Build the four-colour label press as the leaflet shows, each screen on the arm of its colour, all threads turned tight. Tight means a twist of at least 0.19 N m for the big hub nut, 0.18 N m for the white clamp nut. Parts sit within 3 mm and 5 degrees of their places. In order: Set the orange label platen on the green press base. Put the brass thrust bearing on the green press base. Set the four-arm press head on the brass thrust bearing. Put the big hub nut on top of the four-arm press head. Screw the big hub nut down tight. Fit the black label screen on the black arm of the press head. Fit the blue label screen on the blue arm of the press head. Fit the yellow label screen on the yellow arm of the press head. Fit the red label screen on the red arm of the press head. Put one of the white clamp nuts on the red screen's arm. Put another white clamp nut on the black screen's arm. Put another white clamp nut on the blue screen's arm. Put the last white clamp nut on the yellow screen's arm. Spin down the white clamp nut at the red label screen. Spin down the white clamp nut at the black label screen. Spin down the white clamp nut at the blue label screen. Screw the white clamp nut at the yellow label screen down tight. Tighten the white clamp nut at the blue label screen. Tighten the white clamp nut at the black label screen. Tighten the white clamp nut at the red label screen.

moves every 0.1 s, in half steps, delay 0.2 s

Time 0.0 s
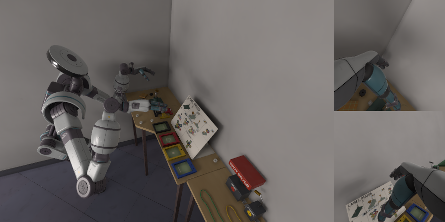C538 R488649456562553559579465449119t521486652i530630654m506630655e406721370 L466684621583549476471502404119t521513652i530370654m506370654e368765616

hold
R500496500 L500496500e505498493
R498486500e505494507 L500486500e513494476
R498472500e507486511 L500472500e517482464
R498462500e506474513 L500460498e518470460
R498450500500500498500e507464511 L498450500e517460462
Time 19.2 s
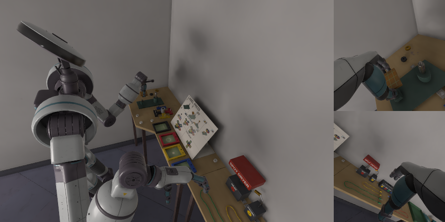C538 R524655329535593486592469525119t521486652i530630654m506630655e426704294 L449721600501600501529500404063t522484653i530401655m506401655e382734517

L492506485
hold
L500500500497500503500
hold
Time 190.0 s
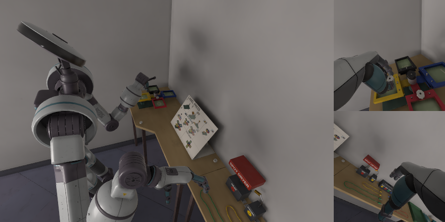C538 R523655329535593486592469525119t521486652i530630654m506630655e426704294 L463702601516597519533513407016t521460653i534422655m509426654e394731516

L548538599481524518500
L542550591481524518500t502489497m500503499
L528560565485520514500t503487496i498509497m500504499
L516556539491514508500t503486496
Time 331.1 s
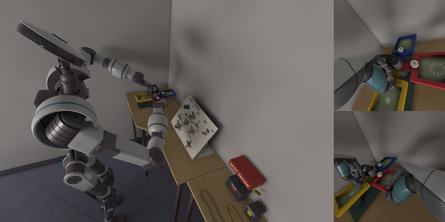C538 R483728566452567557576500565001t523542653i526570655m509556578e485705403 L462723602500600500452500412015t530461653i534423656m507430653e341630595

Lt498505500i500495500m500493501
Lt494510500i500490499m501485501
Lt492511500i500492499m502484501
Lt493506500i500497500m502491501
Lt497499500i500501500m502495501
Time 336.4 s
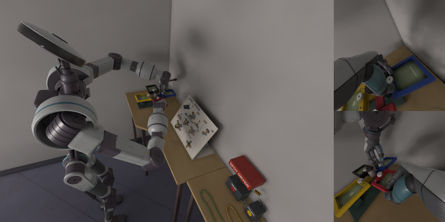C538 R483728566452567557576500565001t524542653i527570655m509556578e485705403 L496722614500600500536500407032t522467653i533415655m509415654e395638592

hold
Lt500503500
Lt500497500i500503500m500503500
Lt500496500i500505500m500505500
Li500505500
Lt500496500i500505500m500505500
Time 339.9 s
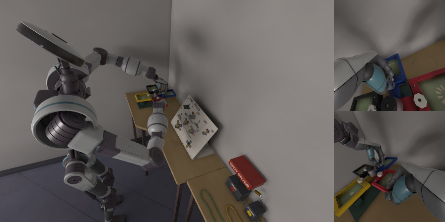C538 R483728566452567557576500565001t524541653i527570655m509556578e485705403 L496722614500600501413500451014t523459653i534425655m508426654e364631597

Rt499530488 Lt500473489i497515494
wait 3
L501502499499524501500
L501502499499546501500e501490501
L503502500499542499500t499473490
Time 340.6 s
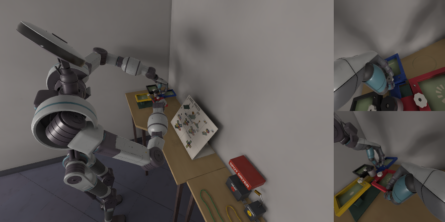C538 R483728566452567557576500565002t524541653i527570655m509556578e485705403 L496722614500600500410500456014t523459652i534425654m508426654e364630597

L504502498499522499500
hold
hold
hold
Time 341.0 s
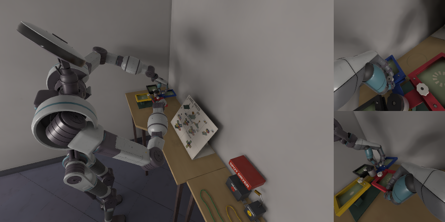C538 R483728566452567557576500565002t524541653i527570655m509556578e485706403 L496722614501600500403501474014t524460653i534425654m508427654e364629597

hold
Lt497472490m500510495
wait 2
Lt498480493i498510497m500507497
Lt499494498i499503499m500502499
Lt500501500i500499500m500499500
hold
L501502499i500499500m500499500
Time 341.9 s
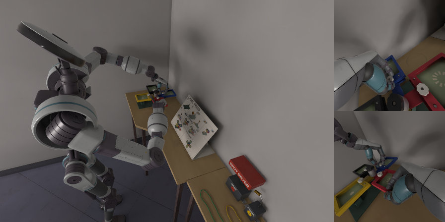C538 R483728566452567557576500565002t524541653i527570655m509556578e485706403 L497722614501600500403501474017t524462653i534424654m507426654e364629597

Lt500500499i500499500m500499500
Lt500502500i500497500m500496500
Lt499506500i500493500m501491500
Lt498507500m502489500
Lt498505500m502493501
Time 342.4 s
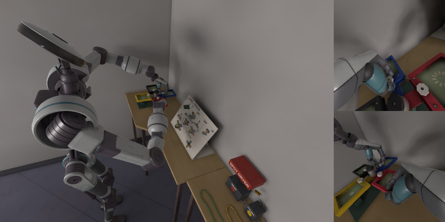C538 R483728566452567557576500565001t524541653i527570655m509556578e485705403 L497722614501600500403501475024t523465653i534420654m507421654e364629597

Lt499501500i500498500m501498501
hold
Lm500501500
hold
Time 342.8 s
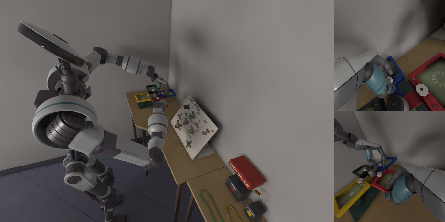C538 R483728566452567557576500565001t524541653i527570655m509556578e485705403 L497722614501600500403500474034t522469653i534415654m509415654e364629597

hold
L500500500500476500500
L500500500500454500500e499520499
L500500500500442500500e500534497
L499500501501438501500
L500498500503428500500
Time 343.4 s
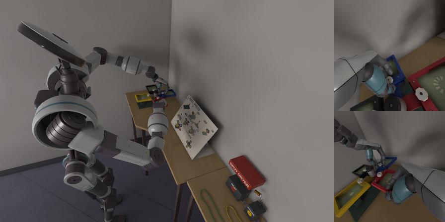C538 R483728566452567557576500565001t524541653i527570655m509556578e485705403 L497722614500600499411500455034t522469653i534415654m509415654e364633597

L501496501503416500500
L503498500503406500500
L501500501501394501500
L500502500501386501500e605524481
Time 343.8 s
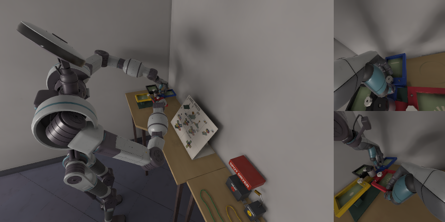C538 R483728566452567557576500565001t524541653i527570655m509556578e485705403 L496722614501600499446500416034t522469653i534415654m509414655e372637596

L500502500501382501500
L500502500503402503500
L501502499502446504500
L501500501503482503500
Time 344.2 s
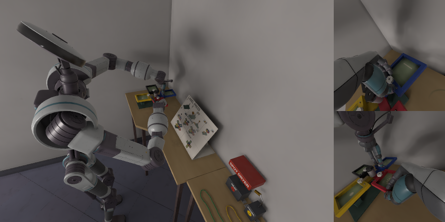C538 R484728566452567557576500565001t524541653i527570655m509556578e485705403 L496722614502600499522499402034t519469653i534415654m509415654e391642592

L501500501501496501500t506500501
Lt507499501
Lt508499501
Lt509499500
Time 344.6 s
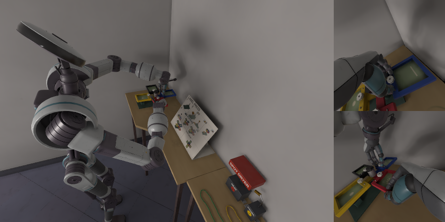C538 R483728566452567557576500565001t524541653i527570655m509556578e485705403 L496722614500600500536500407034t517469653i534415654m509415654e393643591

hold
Lt510499500
Lt511499501
hold
Lt512499500
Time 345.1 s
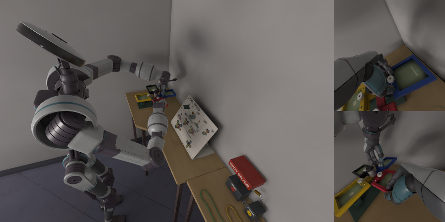C538 R483728566452567557576500565001t524541653i527570655m509556578e485705403 L496722614500600500535500406033t518469653i534415654m509415654e393643591

Lt506496500i500503500m500503500
Lt504494500i500504500m500505500
Lt503494500i500504500m500505500
Lt503495500i500505500m500505500
Lt500496500i500504500m500505500
Lt500496500i500505500m499500500
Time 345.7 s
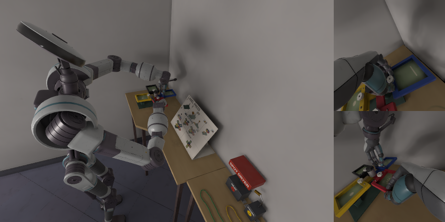C538 R484728566452567557576500565001t524541653i527570655m509556578e485705403 L496722614500600500535500406023t521463653i534420654m509420654e394643591

Lt500499500i500502500m500499500
Lt501491498i499504499m500505498
Lt502482494i498508497m500510496
Lt501486496i499507498m499508498
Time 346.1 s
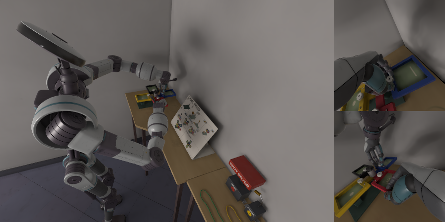C538 R483728566452567557576500565001t524541653i527570655m509556578e485705403 L496722614500600500536500407020t521462653i534423655m509421655e394643591

L500502503t501485495i499507497m499507497
L502502504t502483494i499509497m499508497
L504502504500516500500t502481494m500508497
L504502504500548500500t503478493i498510497m500509497e460482515
L502502504500576500500t503475491i498511496m500511495
